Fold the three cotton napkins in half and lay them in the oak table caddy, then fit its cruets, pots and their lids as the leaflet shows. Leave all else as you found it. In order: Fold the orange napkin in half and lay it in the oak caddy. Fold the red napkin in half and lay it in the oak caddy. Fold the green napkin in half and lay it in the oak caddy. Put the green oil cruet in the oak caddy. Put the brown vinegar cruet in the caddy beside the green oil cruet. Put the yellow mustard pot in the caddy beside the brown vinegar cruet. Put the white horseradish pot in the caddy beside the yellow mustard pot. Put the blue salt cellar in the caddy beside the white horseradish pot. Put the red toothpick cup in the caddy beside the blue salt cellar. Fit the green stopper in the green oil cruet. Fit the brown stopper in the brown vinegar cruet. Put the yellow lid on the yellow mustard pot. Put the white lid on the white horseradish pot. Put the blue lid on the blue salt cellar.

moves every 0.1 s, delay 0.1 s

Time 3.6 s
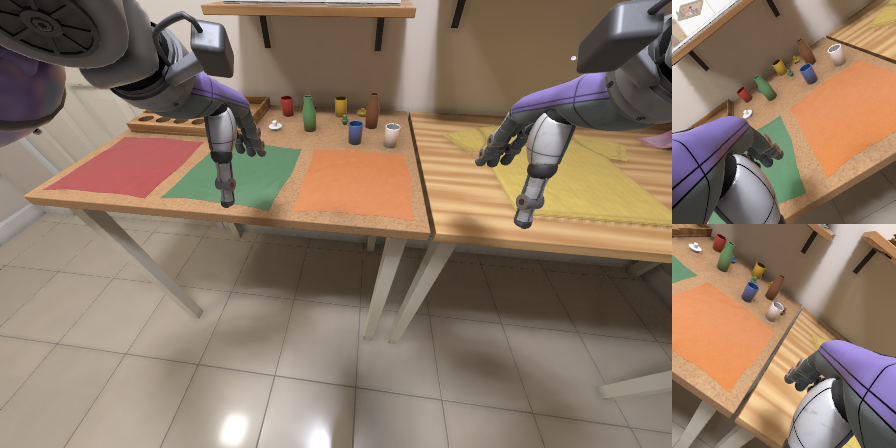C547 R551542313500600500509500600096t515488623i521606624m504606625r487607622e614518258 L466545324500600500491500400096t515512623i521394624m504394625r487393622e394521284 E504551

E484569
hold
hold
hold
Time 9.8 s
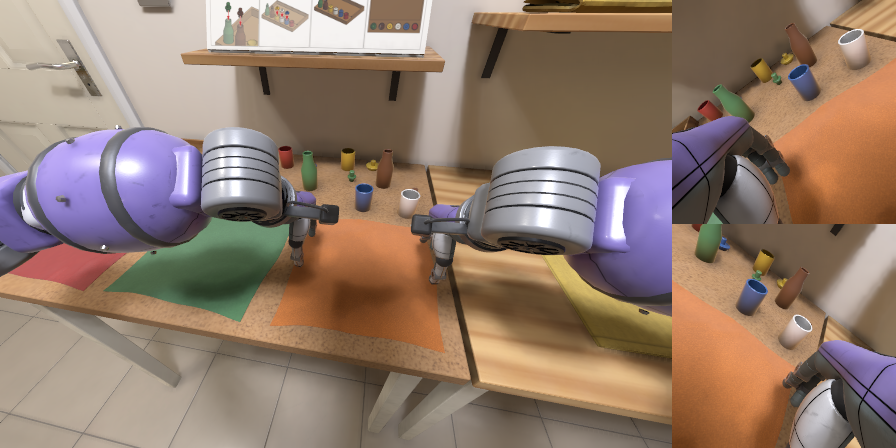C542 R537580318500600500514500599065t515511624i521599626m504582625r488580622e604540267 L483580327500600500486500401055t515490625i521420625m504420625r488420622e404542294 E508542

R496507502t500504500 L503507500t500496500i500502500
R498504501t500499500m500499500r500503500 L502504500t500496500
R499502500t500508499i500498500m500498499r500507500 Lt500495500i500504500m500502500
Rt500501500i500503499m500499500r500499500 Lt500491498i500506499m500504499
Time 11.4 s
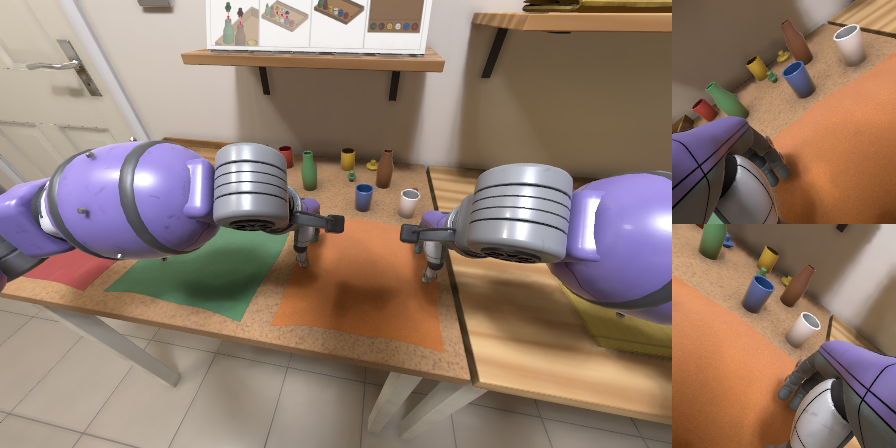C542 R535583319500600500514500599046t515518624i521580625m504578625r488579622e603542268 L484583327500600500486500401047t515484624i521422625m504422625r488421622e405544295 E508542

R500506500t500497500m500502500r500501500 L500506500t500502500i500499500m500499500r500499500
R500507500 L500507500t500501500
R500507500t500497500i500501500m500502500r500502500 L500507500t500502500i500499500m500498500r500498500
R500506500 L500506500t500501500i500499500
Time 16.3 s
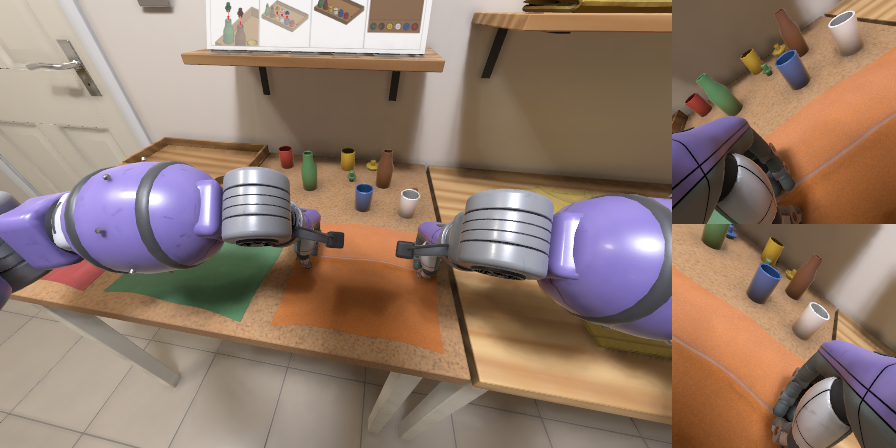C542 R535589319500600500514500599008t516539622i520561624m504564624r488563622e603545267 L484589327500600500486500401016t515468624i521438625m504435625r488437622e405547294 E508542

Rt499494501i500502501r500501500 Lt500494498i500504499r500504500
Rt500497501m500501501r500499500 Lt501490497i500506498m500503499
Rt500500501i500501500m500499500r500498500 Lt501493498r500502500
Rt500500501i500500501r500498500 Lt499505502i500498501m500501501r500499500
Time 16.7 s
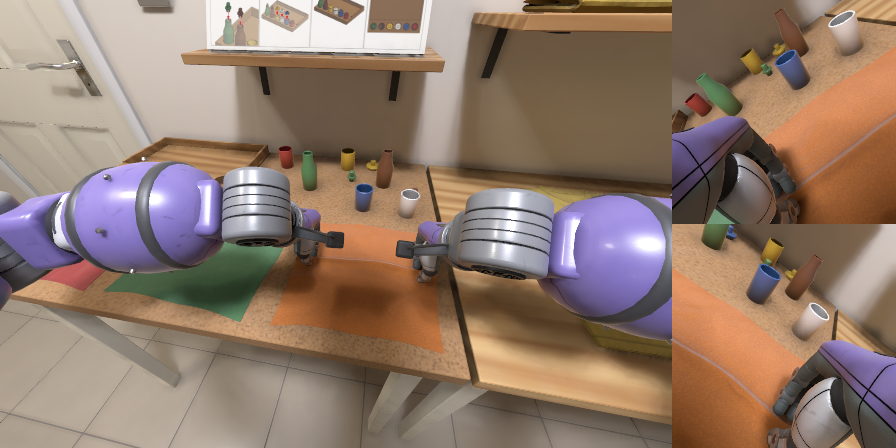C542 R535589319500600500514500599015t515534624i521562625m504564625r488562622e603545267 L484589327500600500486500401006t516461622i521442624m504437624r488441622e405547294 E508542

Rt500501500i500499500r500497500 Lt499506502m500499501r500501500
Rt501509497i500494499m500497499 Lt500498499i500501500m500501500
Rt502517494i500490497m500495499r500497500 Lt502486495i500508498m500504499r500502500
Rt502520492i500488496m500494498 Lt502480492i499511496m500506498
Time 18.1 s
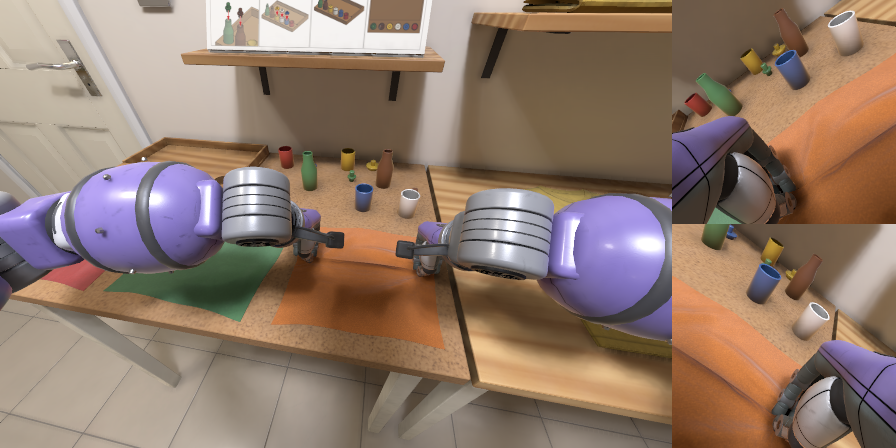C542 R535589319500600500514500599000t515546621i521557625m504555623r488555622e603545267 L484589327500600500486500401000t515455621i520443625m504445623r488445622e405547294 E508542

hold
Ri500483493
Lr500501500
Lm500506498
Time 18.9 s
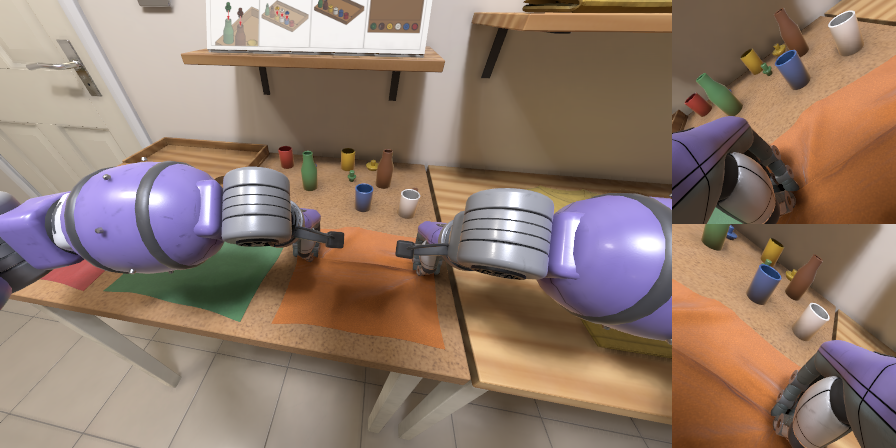C542 R535589319500600500514500599000t515547621i520556625m504554623r488553622e603545267 L484589327500600500486500401000t515454621i523444625m504445624r488447622e405547294 E508542

Lm500506497
Ri499482493m501494498 Lm500507497r500501500
Lt503477488
Rt504522488i500482492
Rr500499500 L500500500i495517492r500501500
R501500500i500482492m500494497 L500499501
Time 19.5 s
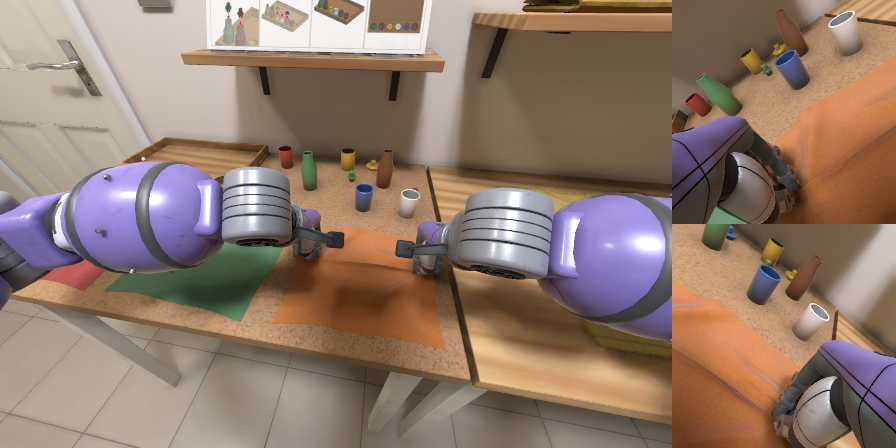C542 R535589319500600500514500599000t516547621i522556625m505554624r488552622e603545267 L484589327500600500486500401000t515453621i525445625m504444624r488448622e405547294 E508542

R500497500 L500496501m501508496
R500493500 L500492500
R500489500t502523488 L500489500
R500485500i494484493e501489502 L500485500
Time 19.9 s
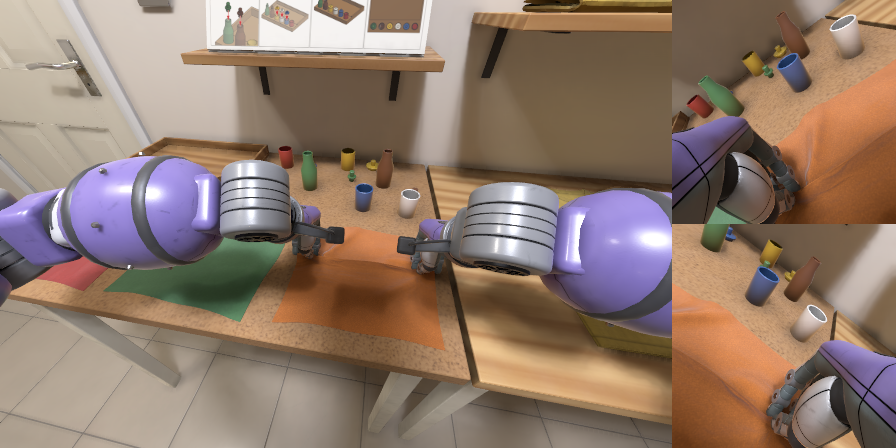C542 R535587319500600500514500599000t517547621i526554625m504553624r488551622e603545267 L484587327500600500486500401000t515452621i524445625m505444624r488449622e405546294 E508542

R500483500 L499483500e499489502
R501482500 L499482500e500488502
R501482500i498481492 L499483500e500490502
R501483500m501494497 L500483500e501491502
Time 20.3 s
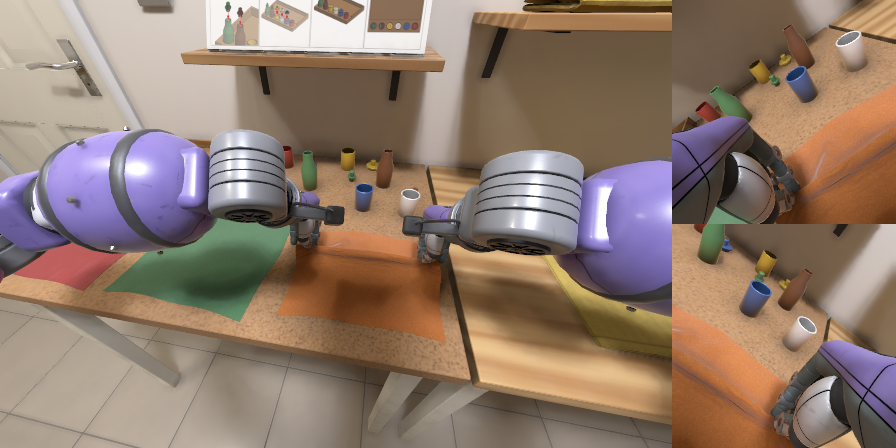C542 R535580319500600500514500599000t515548621i521556625m504554624r488551622e603540268 L484579327500600500485500401000t515452621i524445625m505444624r488449622e405542295 E508542

R500483500 L499483500
R501486500 L499486501
R501490500r500499500 L499490501
R501494501 L499493501
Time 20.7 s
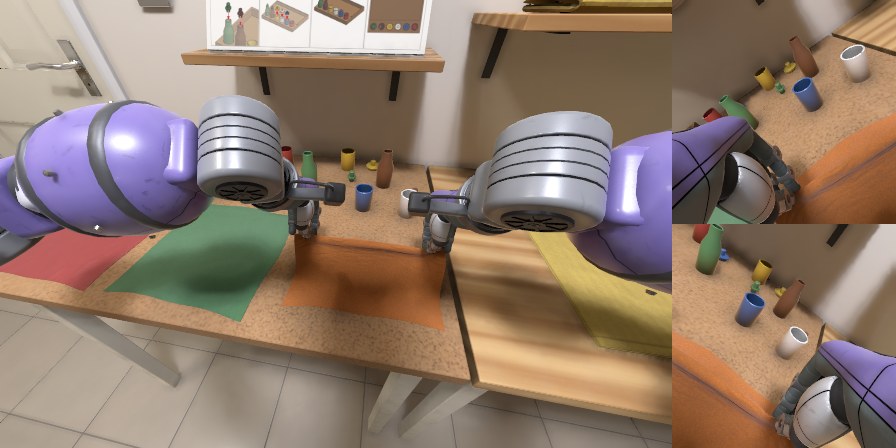C542 R535573319500600500514500599000t514548621i518556626m504554624r488551622e603537269 L484573327500600500485500401000t515452621i524445625m505444624r488449622e406539296 E508542

R501496501 L499496500
hold
hold
hold
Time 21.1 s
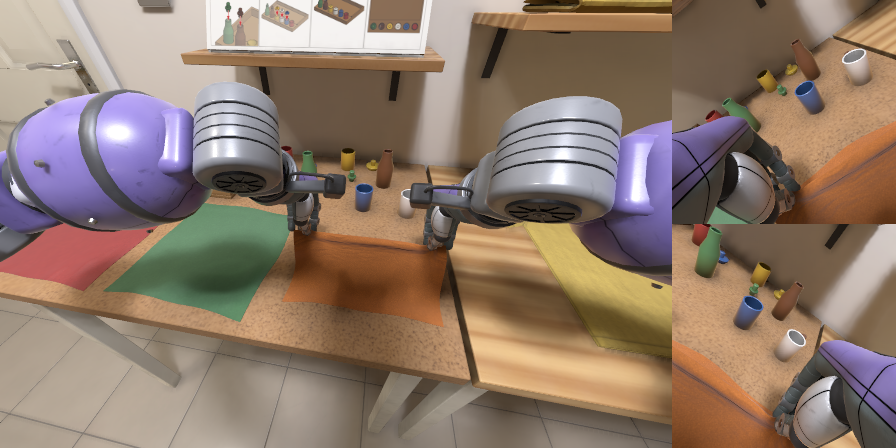C542 R535572319500600500514500599000t514548621i518556626m504554624r488550622e603536269 L484571327500600500486500401000t515452621i524445625m505444624r488449622e406538296 E508542

R501499500 L499499500
R501496500 L499496500
R501492500 L499492500
R501488500t505523488 L500488501
R501483500 L500483501
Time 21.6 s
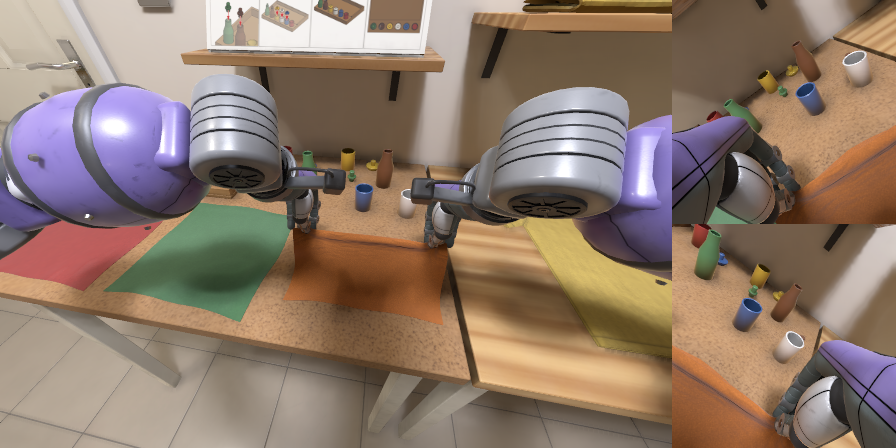C542 R535570319500600500514500599000t514548621i518556626m504554624r488550622e602535269 L484570327500600500485500401000t515452621i524445625m505444624r488449622e406537296 E508542

R501479500 L499480500
R501477500 L499478500
R501478500 L500477500
R501478501 L500477500e504485502
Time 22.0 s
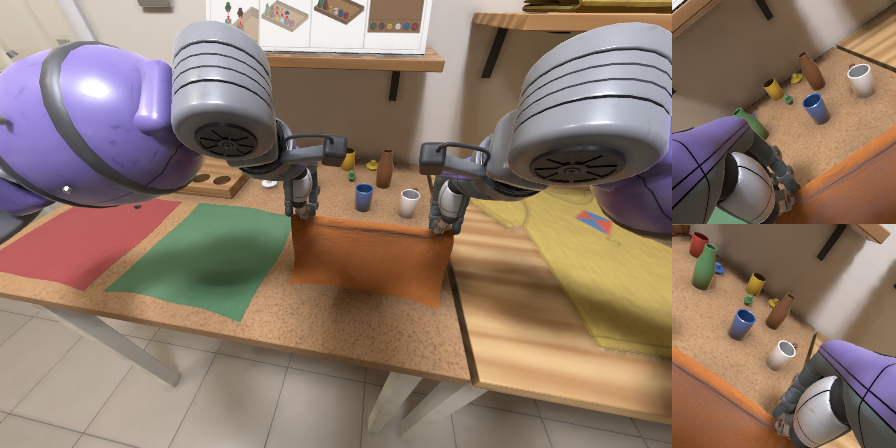C542 R535562319500600500514500599000t514548622i518556626m504555624r488550622e602531270 L484562327500600500486500401000t515452621i524445625m505444624r488449622e407533297 E508542

R500478501m501493497 L500478500
R500481500 L499481500
R500485500 L500485500
R501490500 L500491501
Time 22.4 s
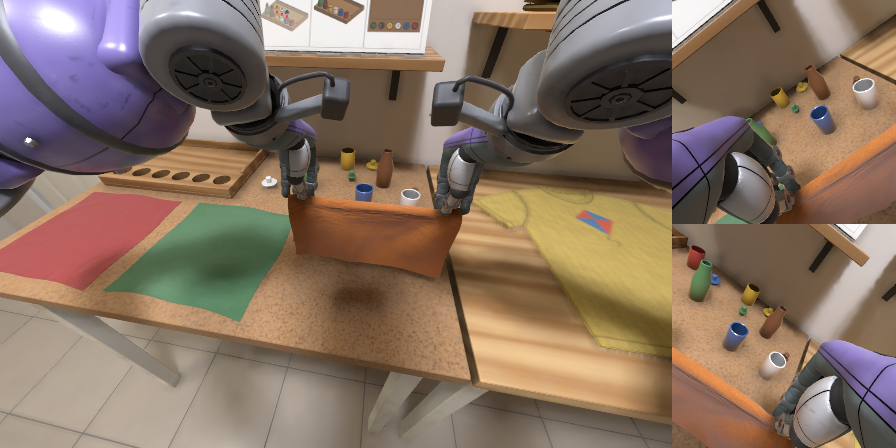C542 R541548314500600500514500599000t514548622i518556626m504555624r488550622e606522267 L490548322500600500486500401000t515452621i524445625m505444624r488449622e414524292 E508542

R501494501 L500494501
R500498501
R500499500
L499500500
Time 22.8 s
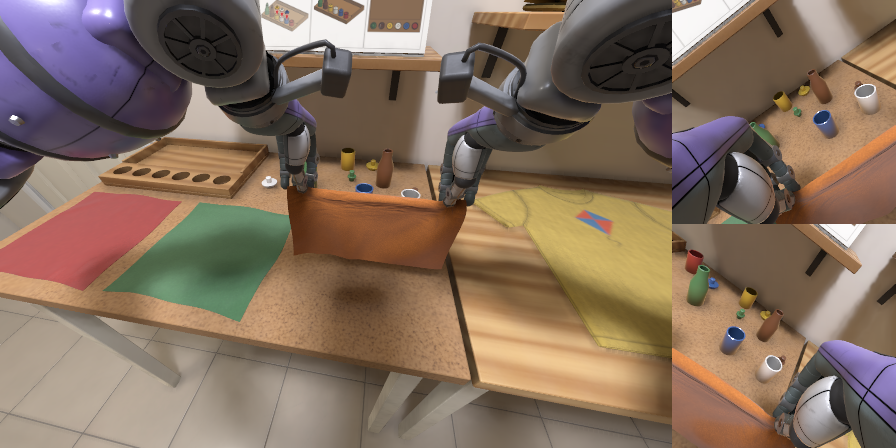C542 R541545314500600500514500599000t514548622i518556626m504555624r488550622e606520267 L490545322500600500486500401000t515452621i524445625m505444624r488449622e415522293 E508542

hold
hold
hold
hold
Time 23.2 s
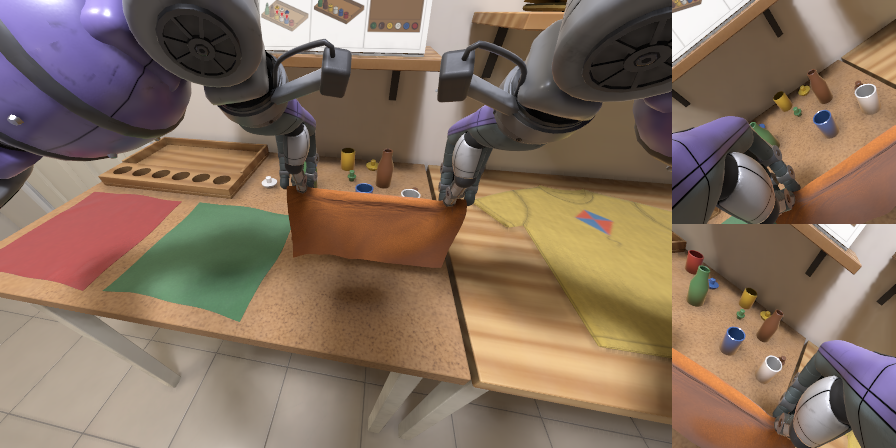C542 R541545314500600500514500599000t514548622i518556626m504555624r488550622e606520267 L490545322500600500486500401000t515452621i524445625m505444624r488449622e415522293 E508542

hold
hold
hold
hold
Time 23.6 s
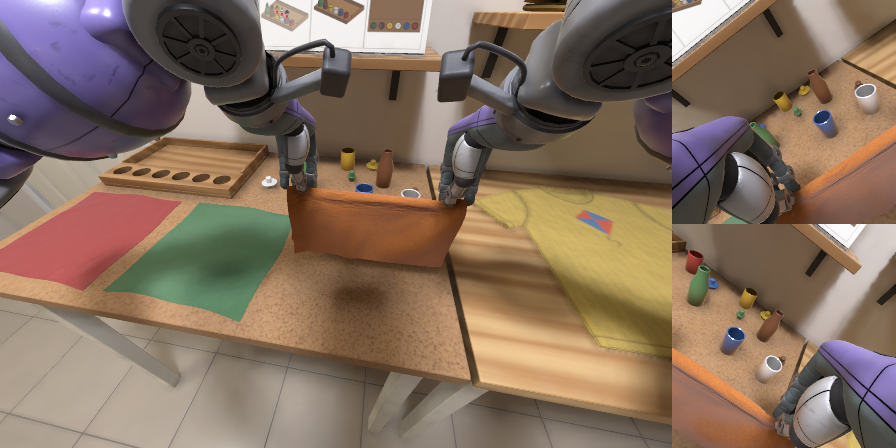C542 R541545314500600500514500599000t514548622i518556626m504555624r488550622e606520267 L490545322500600500486500401000t515452621i524445625m505444624r488449622e415522293 E508542

hold
hold
hold
hold
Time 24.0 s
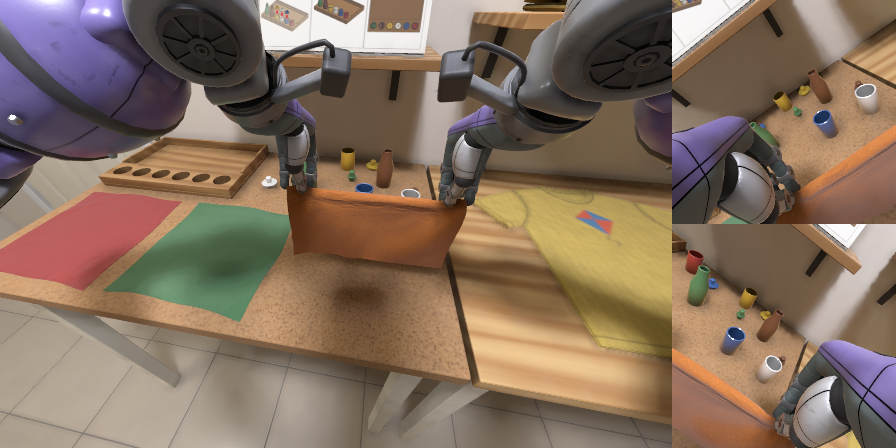C542 R541545314500600500514500599000t514548622i518556626m504555624r488550622e606520267 L490545322500600500486500401000t515452621i524445625m505444624r488449622e415522293 E508542

hold
hold
B500502500
B501505500
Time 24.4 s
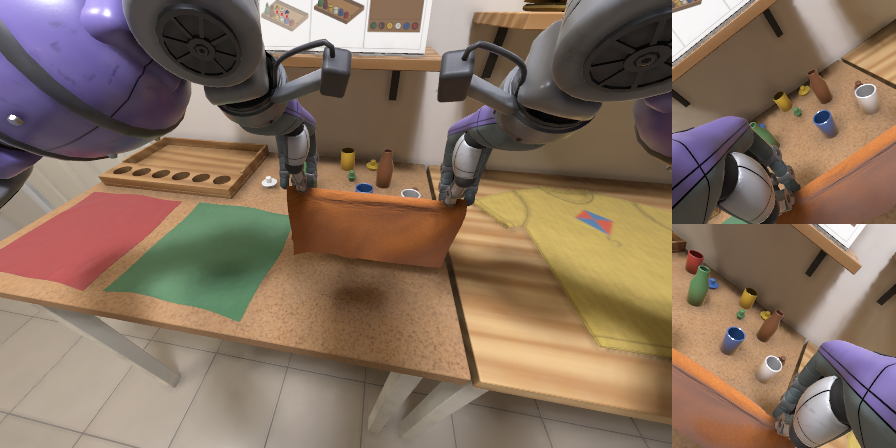C542 R541545314500600500514500599000t514548622i518556626m504555624r488550622e606520267 L490545322500600500486500401000t515452621i524445625m505444624r488449622e415522293 E508542

B502508500
B502510500
B503513500
B504515500
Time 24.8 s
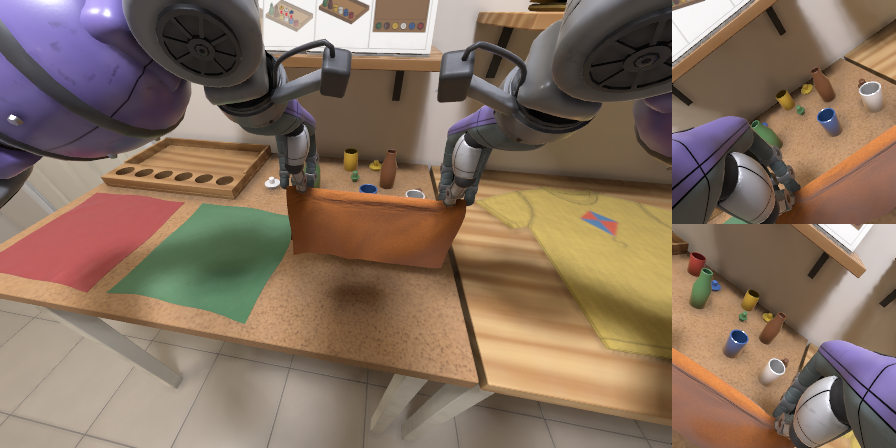C542 R537546317500600500513500599000t514548622i518556626m504555624r488550622e602521270 L486546324500600500487500401000t515452621i524445625m505444624r488449622e411523294 E508542

B505518500
B505520500
B505522500
B506524500
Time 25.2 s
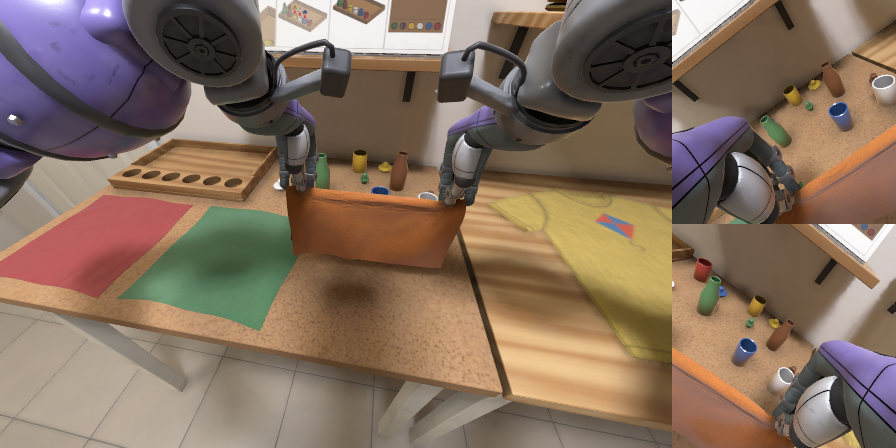C542 R534551312500600500515500599000t514548622i518556626m504555624r488550622e599526264 L483551320500600500485500401000t515452621i524445625m505444624r488449622e408528293 E508542

B507526500
B507529500
B507531500
B508531499
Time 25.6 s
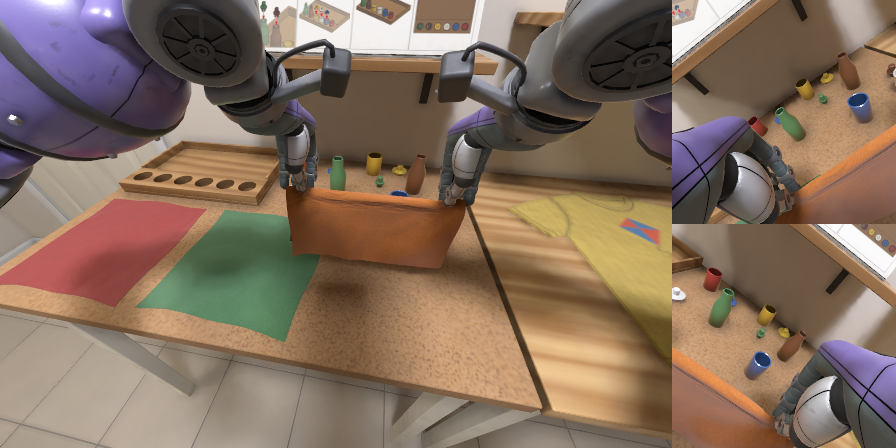C541 R536546316500600500516500599000t514548622i518556626m504555624r488550622e600522268 L486546325500600500484500401000t515452621i524445625m505444624r488449622e410523297 E508542

B508533499
B508534500
B509536500
B510538500
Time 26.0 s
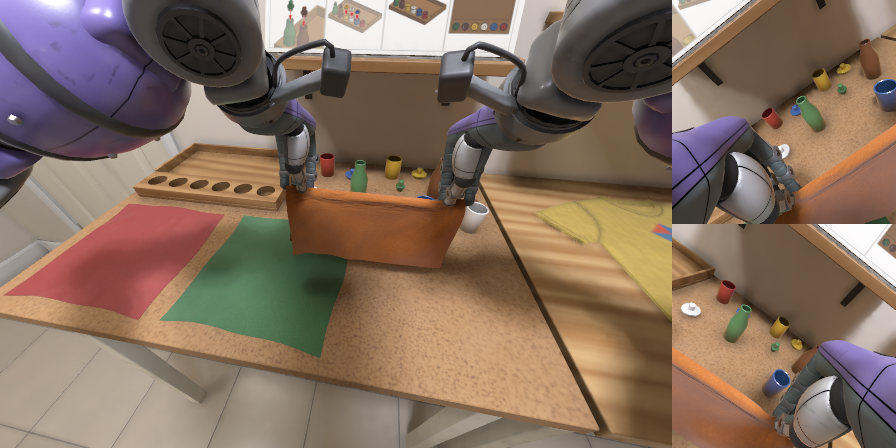C542 R537545316500600500515500599000t514548622i518556626m504555624r488550622e602520267 L487545324500600500485500401000t515452621i524445625m505444624r488449622e411522296 E508542

B510539500
B510540500
B509539500
B509539500
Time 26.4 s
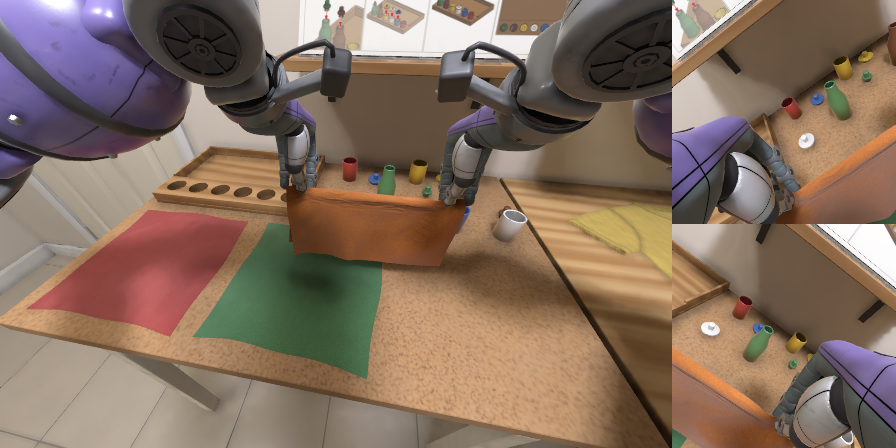C542 R537543318500600500514500599000t514548622i518556626m504555624r488550622e602518271 L486543326500600500486500401000t515452621i524445625m505444624r488449622e412520298 E508542

B510540500
B510541500
B510541500
B510541500
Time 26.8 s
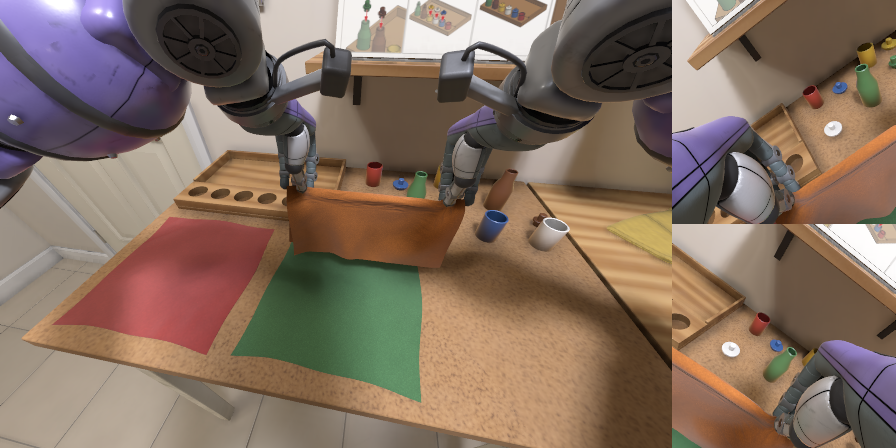C542 R537546316500600500515500599000t514548622i518556626m504555624r488550622e602522268 L486547324500600500485500401000t515452621i524445625m505444624r488449622e411524295 E508542

B510541499
B510540499
B510539500
B510538500
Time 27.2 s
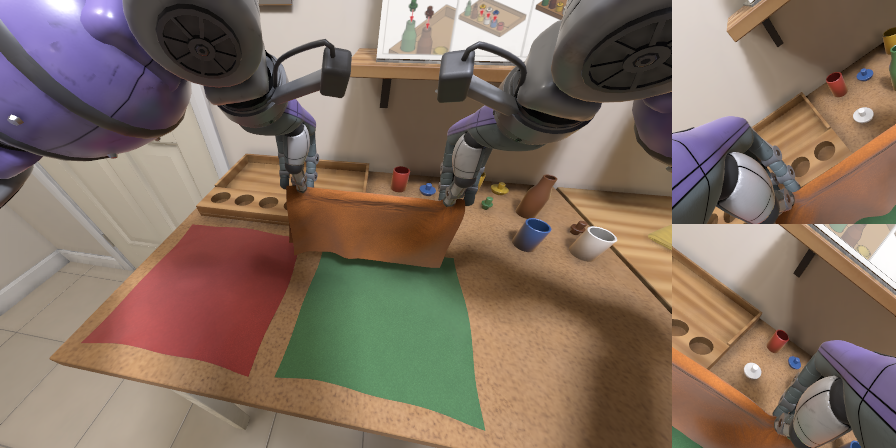C542 R537546315500600500514500599000t514548622i518556626m504555624r488550622e602522268 L486547323500600500486500401000t515452621i524445625m505444624r488449622e411524295 E508542

B509537500
B509536500
B508534500
B508533500
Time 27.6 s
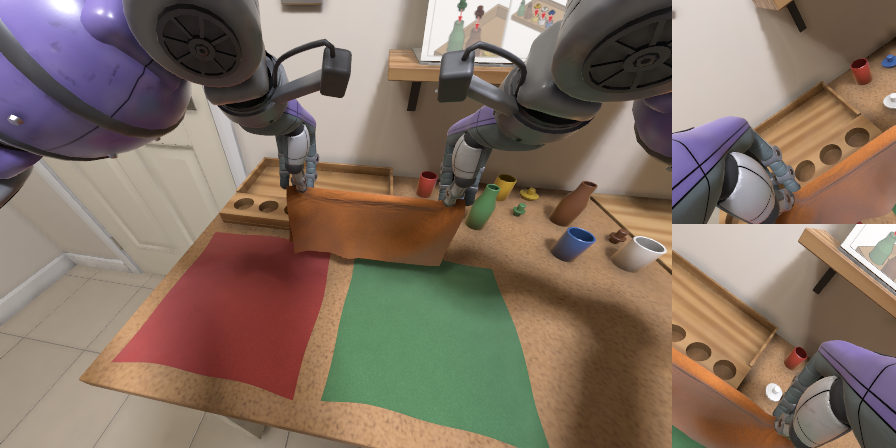C542 R536548313500600500515500599000t514548622i518556626m504555624r488550622e600523265 L485548321500600500485500401000t515452621i524445625m505444624r488449622e410525294 E508542

B508530500
B508529500
B507528500
B506526500
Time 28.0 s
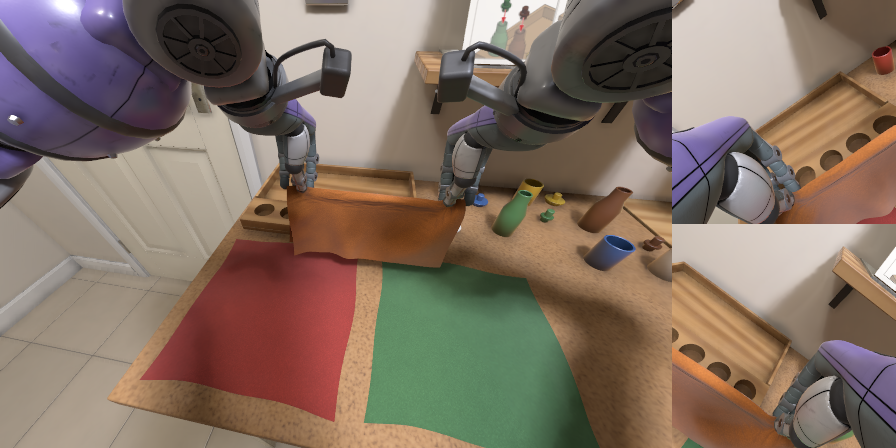C542 R534547317500600500516500599000t514548622i518556626m504555624r488550622e598522268 L483547325500600500484500401000t515452621i524445625m505444624r488449622e408524298 E508542

B505523500
B505521499
B505519499
B504516500
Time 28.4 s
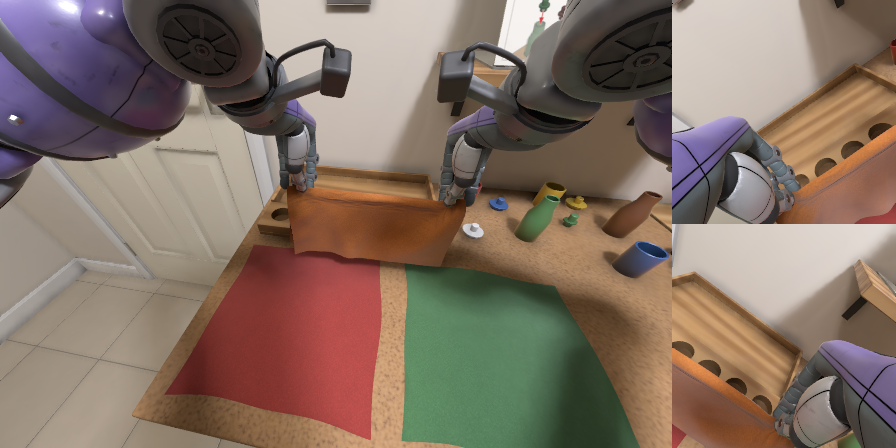C542 R537547315500600500515500599000t514548622i518556626m504555624r488550622e601522267 L486547323500600500485500401000t515452621i524445625m505444624r488449622e411524295 E508542

B504514501
B503511500
B502509500
B501506500
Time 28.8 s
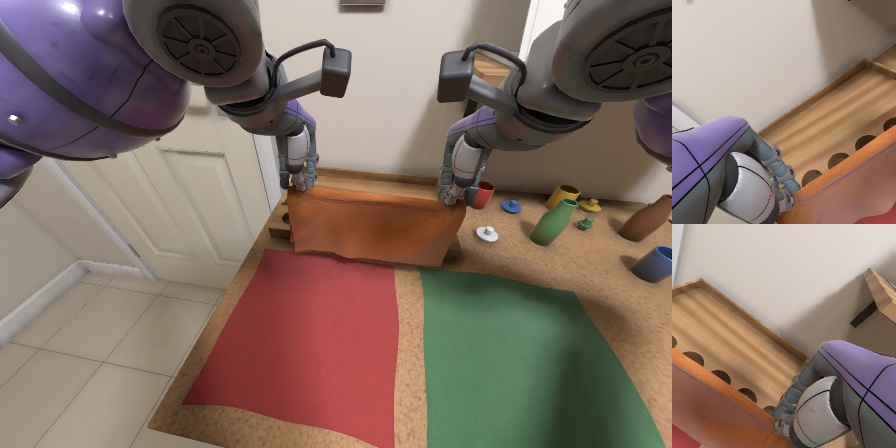C542 R538546322500600500515500599000t514548622i518556626m504555624r488550622e602521274 L487546330500600500485500401000t515452621i524445625m505444624r488449622e412523302 E508542

B501504500
hold
hold
hold
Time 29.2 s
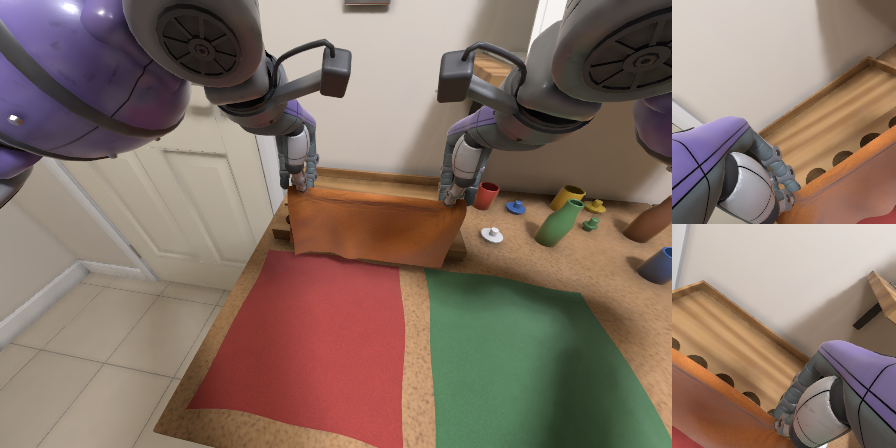C542 R539547315500600500516500599000t514548622i518556626m504555624r488550622e604522267 L489547324500600500484500401000t515452621i524445625m505444624r488449622e413524296 E508542

hold
hold
R500500500 L500500500
hold
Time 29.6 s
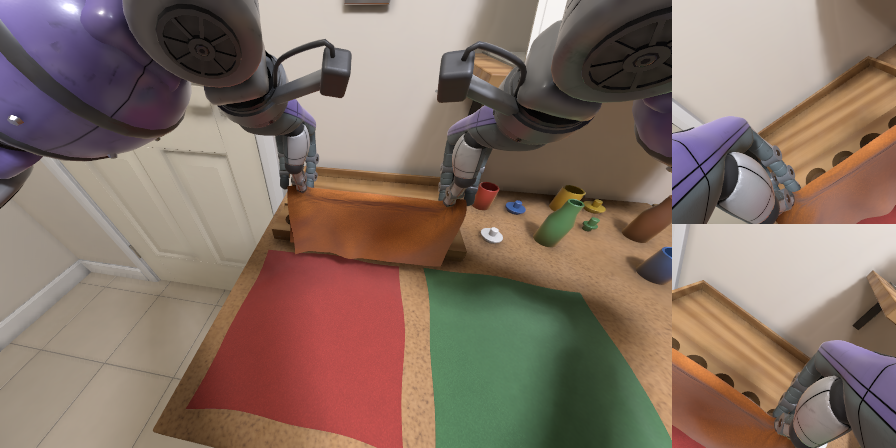C542 R539547315500600500516500599000t514548622i518556626m504555624r488550622e604522267 L489547324500600500484500401000t515452621i524445625m505444624r488449622e413524296 E508542

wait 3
R499500502501500500500 L499500502501500500500
R498499504502500500500 L498499505502500500500
R497498508504500499500 L496498509504501499500
R495496512506501499500 L494496513506501499500
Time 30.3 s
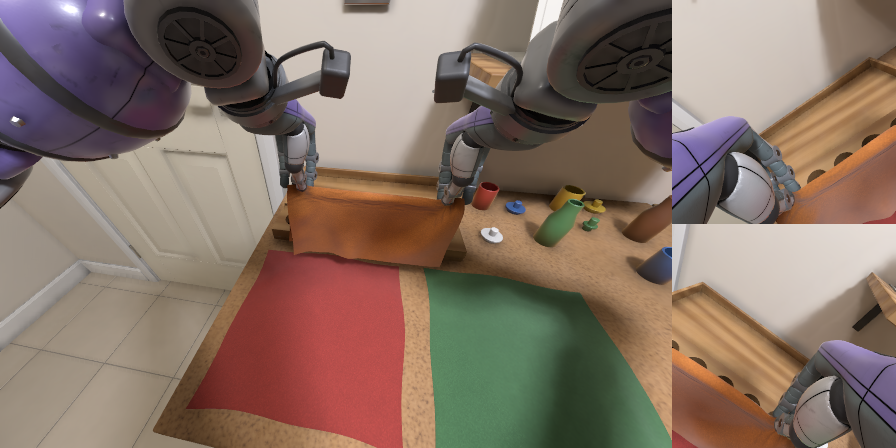C542 R539547316500600501516499599000t514548622i518556626m504555624r488550622e603522267 L488547325500600501484501401000t515452621i524445625m505444624r488449622e413524296 E508542

R493496517508501499500 L493495518508501499500
R492495521510501498500 L492495522510500498500
R494496523511501498500 L493496524511501498500
R496497524511501498500 L495497524511501498500
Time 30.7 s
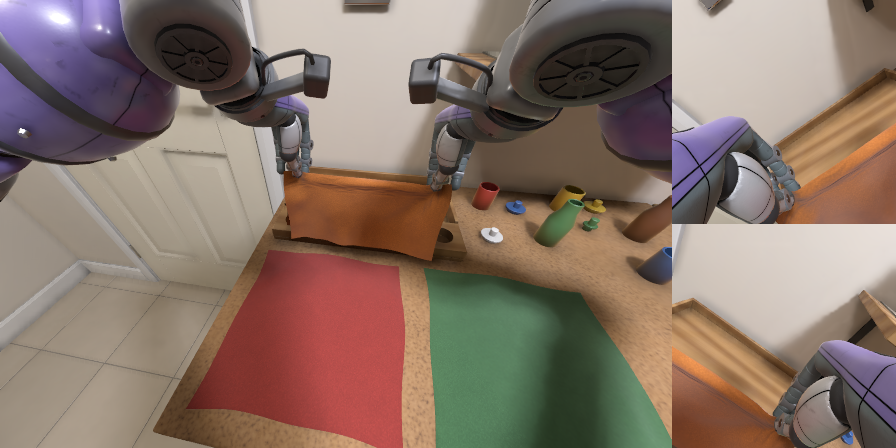C542 R536545323502599512517488598000t514548622i518556626m504554624r488550622e600522270 L486545332502599512483512402000t515452621i524445625m505444624r488449622e410525294 E508542

R499499524511500499500 L498498524511500498500
R501500523511500498500 L501499525511500498500
R503500523511500498500 L503501524511500498500
R503501524511500498500 L503501525511500498500e500505500
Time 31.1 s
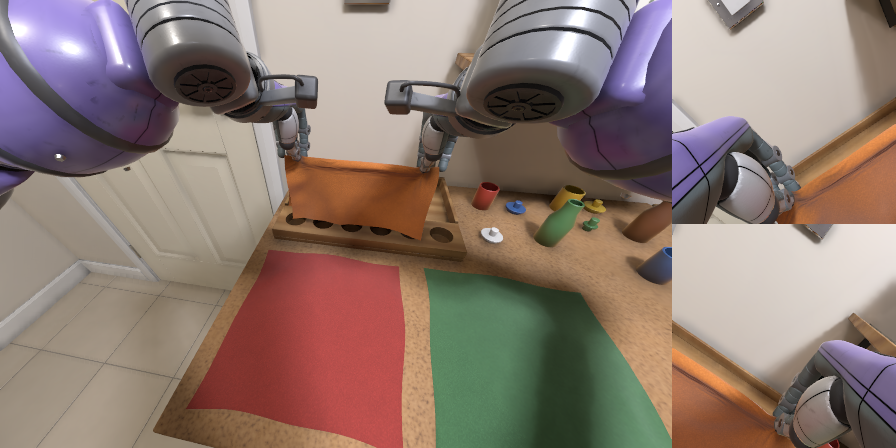C542 R536544334505596527517472595000t514547622i518556626m504554624r488550622e598523272 L485544343505596527483528405000t515452621i524445625m505444624r488449622e408528293 E508542

R504501524511500499500 L503501525511500498500
R504501525511500498500 L503501525511500498500
R504501526511500498500 L503502525511500498500
R504502525511500498500 L503502525511500498500
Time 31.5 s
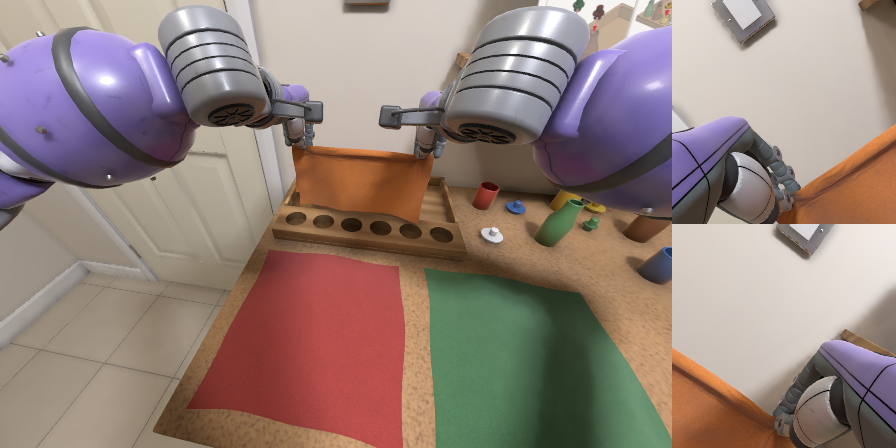C542 R537544345508591542516458589000t514547622i518556626m504554624r488550622e598526273 L487544354507591542484542411000t515452621i524445625m505444624r488449622e408531293 E508542

R504502525510500499500 L503502526510500498500
R504502525509500499500 L504502526509500498500
R504503525509500499500 L504502525509500498500e506507503
R504504525509500499500 L503503525509500499500e506506503
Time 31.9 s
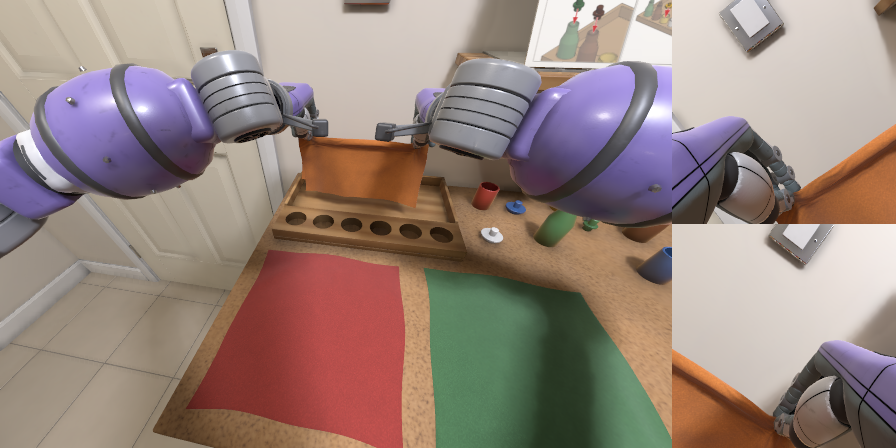C542 R539544356510584554515446583000t514547622i518556626m504554624r488550622e597529274 L488544365510584554485555418000t515452621i524446625m505444624r488449622e410535294 E508542

R504505525508500499500e495499504 L503504525508500499500e507507503
R503505525507500499500e494477504 L503506525507500498500e508509504
R504505526506500499500e491465504 L503506525506500498500e508508504
R505505526505500499500e488466505 L504507525504500499500
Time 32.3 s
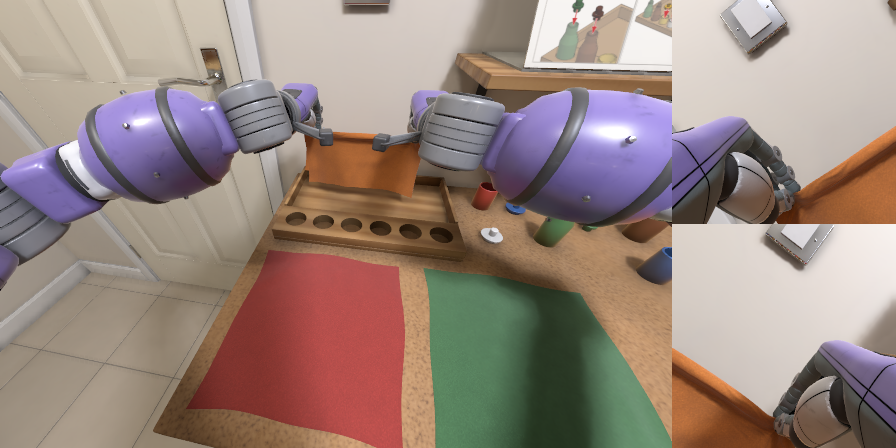C542 R540546367511577563514436576000t514547622i518556626m504554624r488550622e594527275 L490546376511577563486564424000t515452621i524446625m505444624r488449622e413538296 E508542

R505505525e487479506 L504506526
R505506524e488494507 L504506525
R504505521e490502507 L503504521501500500500
R503504517e492501505 L502504517
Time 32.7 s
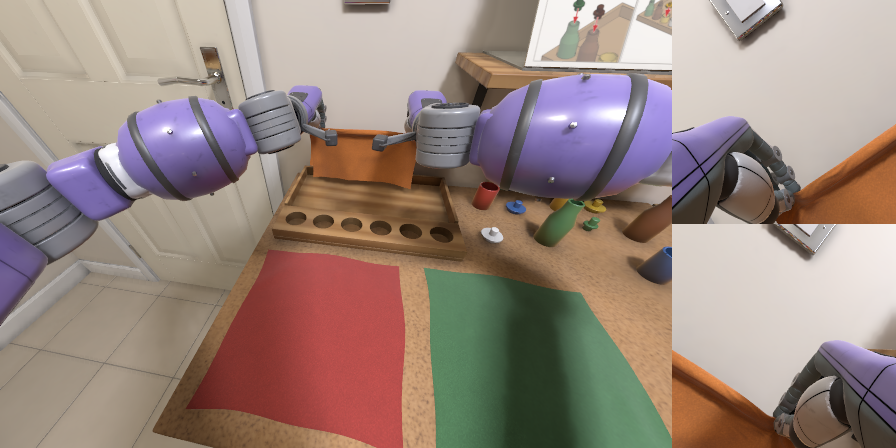C542 R542548378512574566513433573000t514547622i518556626m504554624r488550622e589518278 L492549387512575565487566426000t515452621i524446625m505444624r488449622e419540298 E508542

R502503511 L501503512
R502501506 L500501507
hold
R501501501
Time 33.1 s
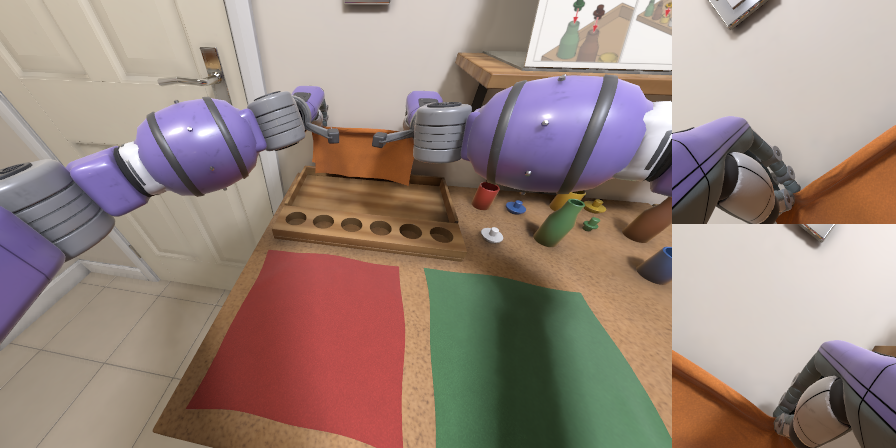C542 R543550383512574566513433573000t514547622i518556626m504554624r488550622e587518280 L492550392512575565486566427000t515452621i524446625m505444624r488449622e422540300 E508542

hold
hold
hold
hold
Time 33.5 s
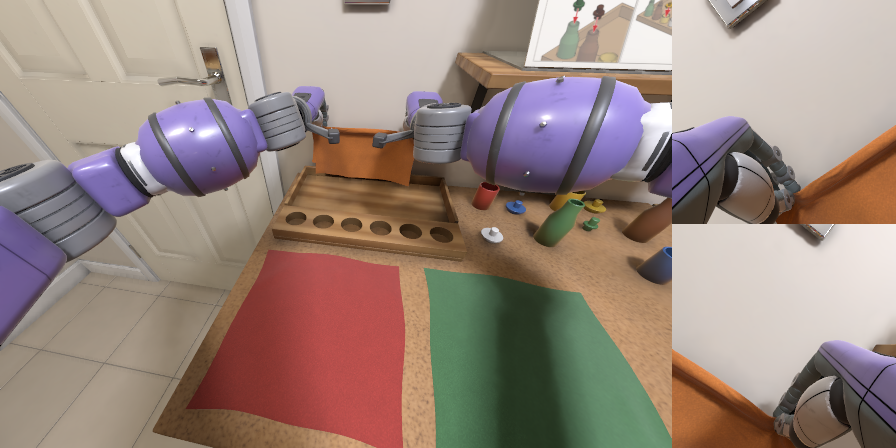C542 R543550383512574566513433573000t514547622i518556626m504554624r488550622e587519280 L493550392512575566487567427000t515452621i524446625m505444624r488449622e422540300 E508542

R500501499 L500501499
R500502497 L500502497
R500503495 L499502495
R500504494499501500500 L499503494
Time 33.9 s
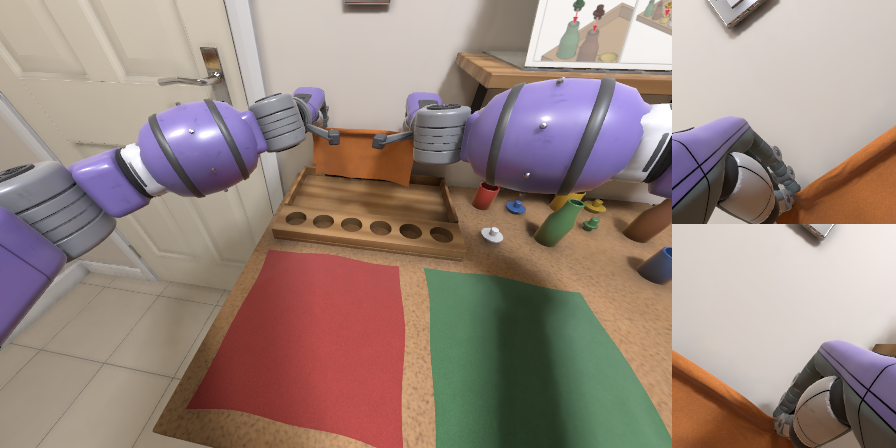C542 R543550383512574566513433573000t514547622i518556626m504554624r488550622e587519280 L493550392512575566487567427000t515452621i524446625m505444624r488449622e421541300 E508542

R500505493e503496497 L499505494499500500500
R500505494499500500500e502496498 L499507494
R500506494499500500500e502497498 L499507494499500500500
R500507495 L499507495499500500500
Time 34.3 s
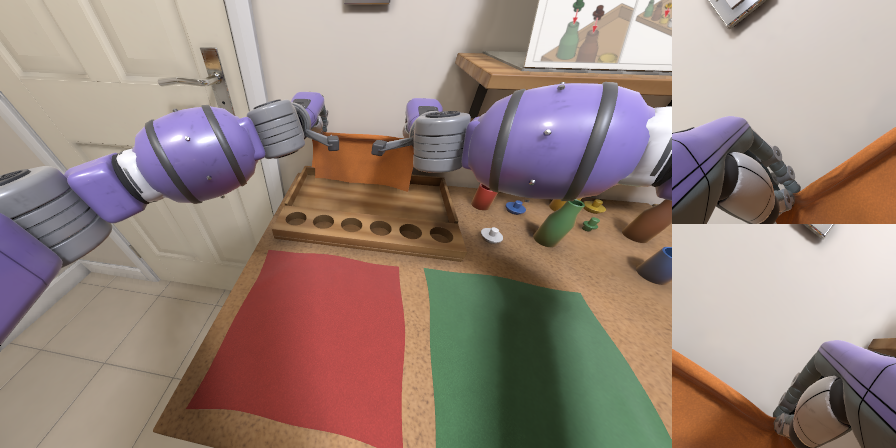C542 R543552380512575565513434574000t514547622i518556626m504554624r488550622e588518279 L492552389512575565487566426000t515452621i524446625m505444624r488449622e420542299 E508542

R500507496499500501500 L499507496499500500500
R500508497498500501500 L499509497498500500500
R500508499 L499508498
R500509500499500500500 L499508500499500500500
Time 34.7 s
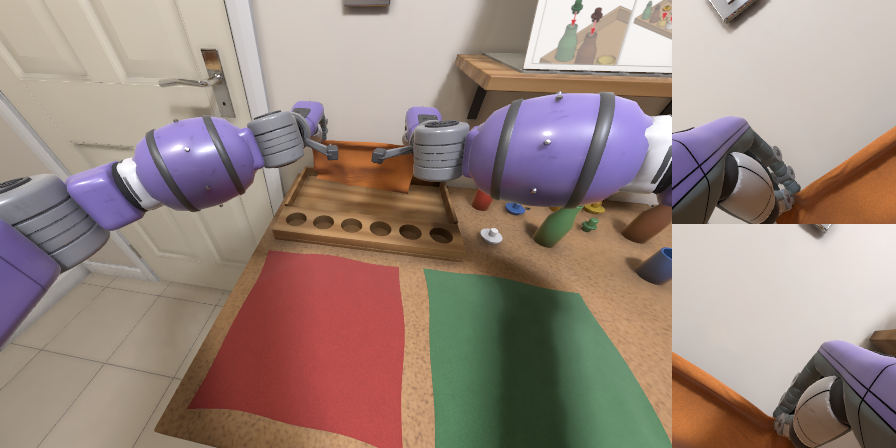C542 R542556378511576564514436575000t514547622i518556626m504554624r488550622e588519279 L492556388512576564487565425000t515452621i524446625m505444624r488449622e419544298 E508542

R500509502499500500500e498499501 L500508502
R501507503 L501507503499500500500
R501505503 L500506503
R501503502499500500500 L500503503
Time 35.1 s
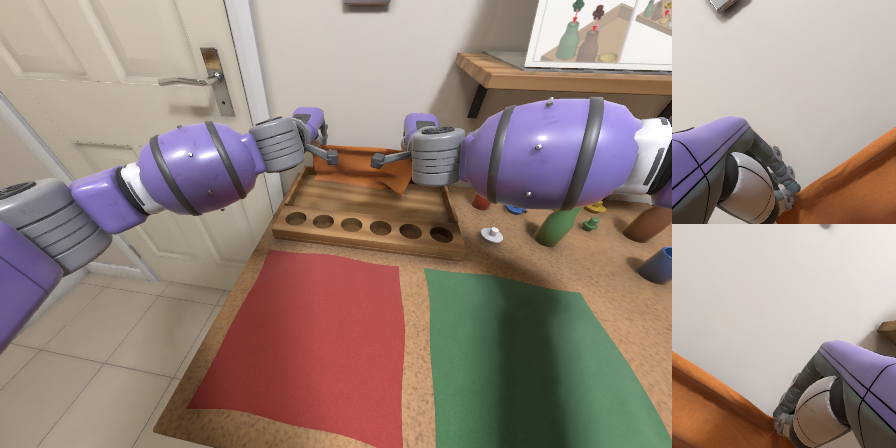C542 R542559379511577562514437576000t514547622i518556626m504554624r488550622e587519280 L492559388512577562487564424000t515452621i524446625m505444624r488449622e419545298 E508542

R500502502 L500502502
hold
hold
hold
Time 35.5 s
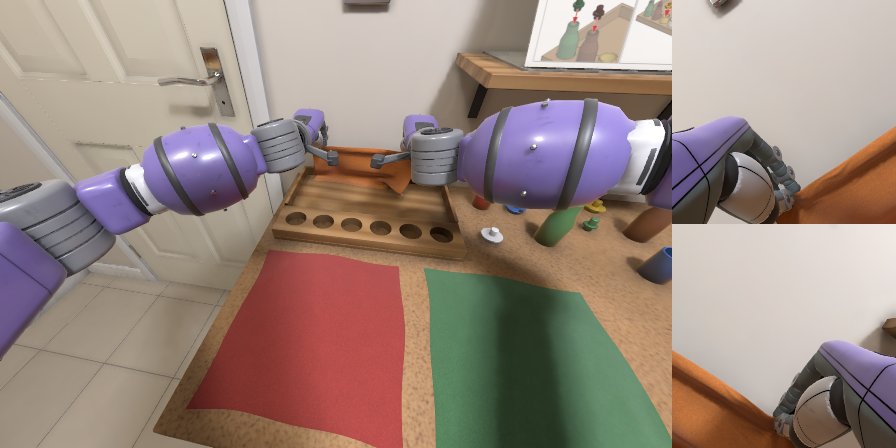C542 R542560380511578562514437577000t514547622i518556626m504554624r488550622e587519280 L492560389512577562487563424000t515452621i524446625m505444624r488449622e420545298 E508542

hold
R501499499 L499499499
R501498498 L499498498499500501500
R500495496 L499495497
R500493494 L499494495
R500492492499500500500 L499492492499500500500
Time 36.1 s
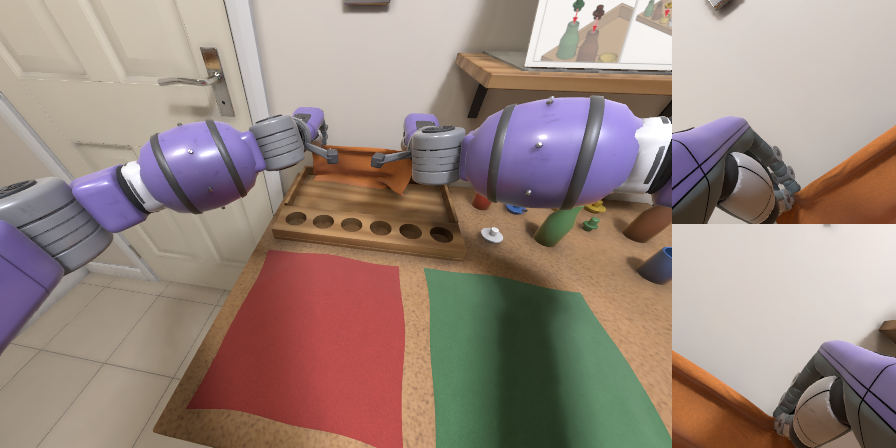C542 R542559378511578562514437577000t514547622i518556626m504554624r488550622e587519280 L492559388511578562486563423000t515452621i524446625m505444624r488449622e420544298 E508542

R499492490498500500500 L498491490498500501500
R499493489497500500500 L498493489497500501500
R499495489497500500500 L498496489496499501500e495491499
R499497488496500500500 L498497488496500501500
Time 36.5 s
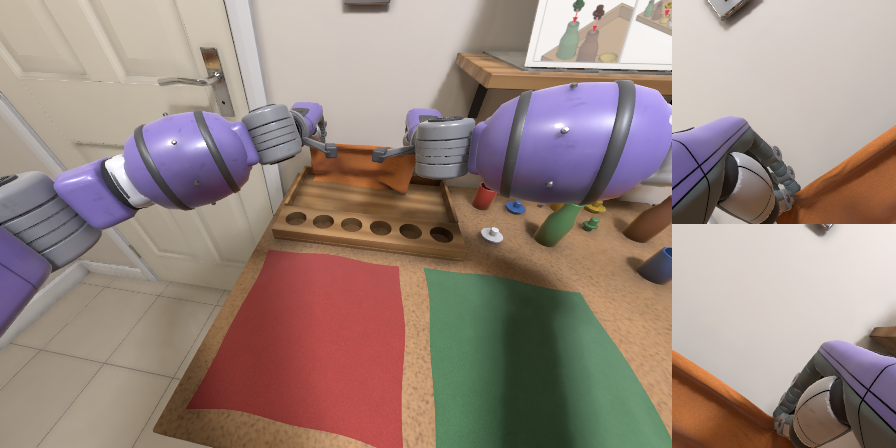C542 R542556374511580559514440579000t514547622i518556626m504554624r488550622e589516278 L491556383511580559485560421000t515452621i524446625m505444624r488449622e418542297 E508542

R499499487496500500500 L498497487496500501500
R499499487496500500500 L498499487495500501500
R499500487495500501500 L498500487495500501500
R499501487495500501500 L498502487496500501500
